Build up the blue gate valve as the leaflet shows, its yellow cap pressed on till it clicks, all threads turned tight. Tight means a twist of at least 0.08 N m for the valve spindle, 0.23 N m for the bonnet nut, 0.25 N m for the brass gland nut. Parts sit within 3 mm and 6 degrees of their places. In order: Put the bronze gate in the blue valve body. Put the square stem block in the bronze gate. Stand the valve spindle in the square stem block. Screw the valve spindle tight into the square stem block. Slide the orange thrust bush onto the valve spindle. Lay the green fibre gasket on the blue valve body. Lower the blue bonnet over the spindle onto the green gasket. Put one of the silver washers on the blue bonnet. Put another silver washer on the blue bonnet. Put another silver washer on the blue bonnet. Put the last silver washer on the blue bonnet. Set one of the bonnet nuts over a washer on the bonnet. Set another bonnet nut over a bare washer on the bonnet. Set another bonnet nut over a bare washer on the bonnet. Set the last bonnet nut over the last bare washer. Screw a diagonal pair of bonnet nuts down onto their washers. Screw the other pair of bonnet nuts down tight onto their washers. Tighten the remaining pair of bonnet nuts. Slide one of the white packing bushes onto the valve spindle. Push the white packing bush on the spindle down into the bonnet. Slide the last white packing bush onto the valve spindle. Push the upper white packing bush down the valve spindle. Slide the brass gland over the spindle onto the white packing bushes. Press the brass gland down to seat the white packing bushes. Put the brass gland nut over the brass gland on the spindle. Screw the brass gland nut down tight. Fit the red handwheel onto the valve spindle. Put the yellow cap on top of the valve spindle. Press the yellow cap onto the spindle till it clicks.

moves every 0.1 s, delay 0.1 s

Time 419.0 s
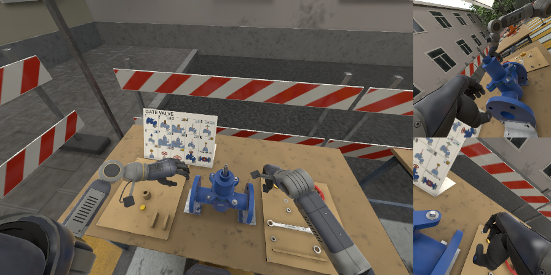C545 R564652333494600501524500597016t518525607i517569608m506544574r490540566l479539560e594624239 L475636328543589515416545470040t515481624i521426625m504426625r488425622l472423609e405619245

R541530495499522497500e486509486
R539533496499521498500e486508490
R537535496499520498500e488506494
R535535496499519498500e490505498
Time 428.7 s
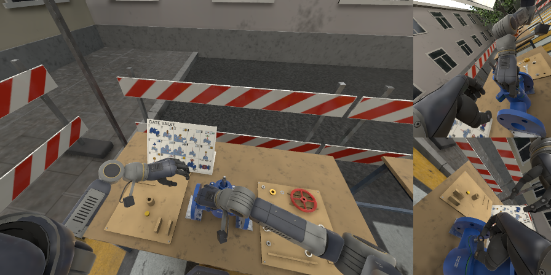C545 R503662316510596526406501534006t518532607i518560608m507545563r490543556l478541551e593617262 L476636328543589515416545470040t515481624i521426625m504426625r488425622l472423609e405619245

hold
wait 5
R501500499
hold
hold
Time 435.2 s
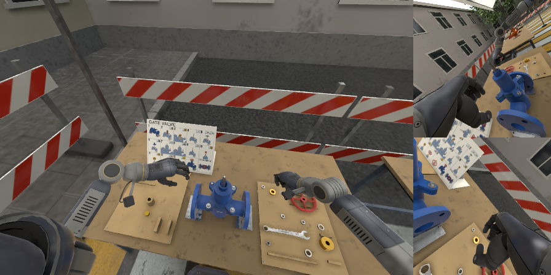C545 R584663333496600498481501598016t517525606i517569608m507544574r490540566l479539560e616604234 L475636328543589515416545470040t515481624i521426625m504426625r488425622l472423609e405619245

R540515531500514507500e497499524
R536522528501513506500e493504525
R529529522501511505500
R518530513501507503500
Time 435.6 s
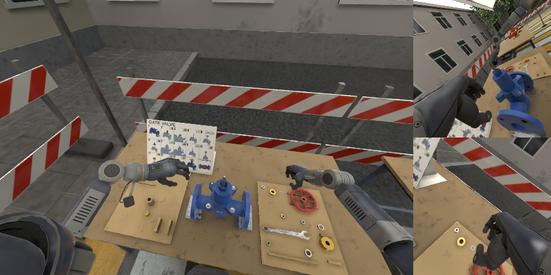C545 R601671347484599499502501600016t517525606i517569608m507544574r490540566l479539560e614604245 L475636328543589515416545470040t515481624i521426625m504426625r488425622l472423609e405619245

R507528505
R501519500
R500508498
R500502499500500500500
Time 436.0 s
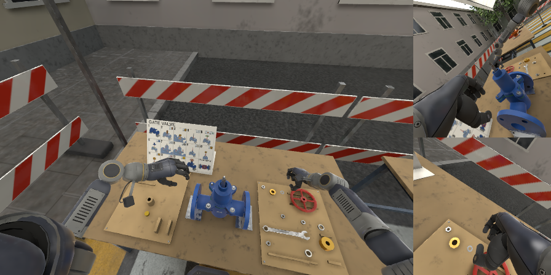C545 R606682350481598501508501600016t517525606i517569608m507544574r490540566l479539560e609608250 L475636328543589515416545470040t515481624i521426625m504426625r488425622l472423609e405619245

R499500499
hold
hold
hold
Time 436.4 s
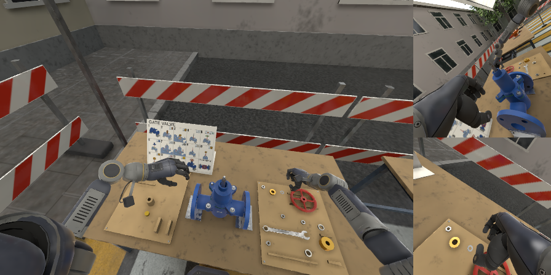C545 R606683351481598501508501600016t517525606i517569608m507544574r490540566l479539560e609609250 L475636328543589515416545470040t515481624i521426625m504426625r488425622l472423609e405619245

hold
hold
R499499499
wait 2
R499500499 L500500499
R499504500e501503502 L500504499e500505501
R499511500e501511502 L500512499e500513501
R500519499e500519501 L499519499e500519501
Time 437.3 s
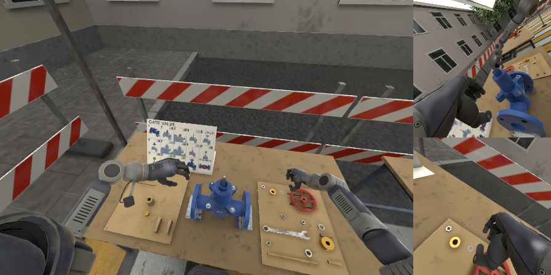C545 R606683351481598501508501600016t517525606i517569608m507544574r490540566l479539560e609608250 L476636328543589515416545470040t515481624i521426625m504426625r488425622l472423609e405619245

R500524499e498522501 L499524499e501522500
R500525499e498522502 L500525499e502522500
R500522499e499521501 L500523499e501521501
R499519499e500521501 L499520499e500520501
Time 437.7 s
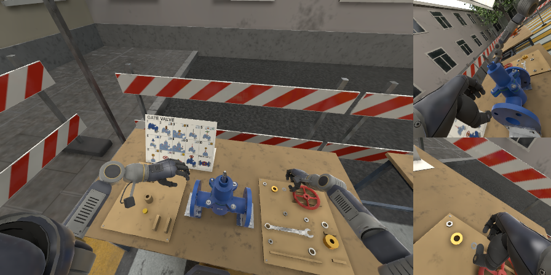C545 R606685351481598501508501600016t517525606i517569608m507544574r490540566l479539560e608610251 L475637328543589515416545470040t515481624i521426625m504426625r488425622l472423609e405621245

R499516499e501519500 L499517499e499519502
R500510499e503515499 L500511499e497516503
Le498508503
hold
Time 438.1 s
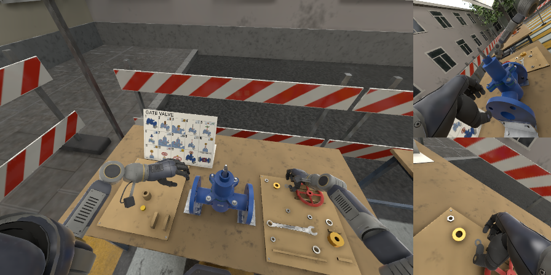C545 R606683351481598501508501600016t517525606i517569608m507544574r490540566l479539560e609608250 L475636328543589515416545470040t515481624i521426625m504426625r488425622l472423609e405619245

hold
hold
L499500499
R499503500
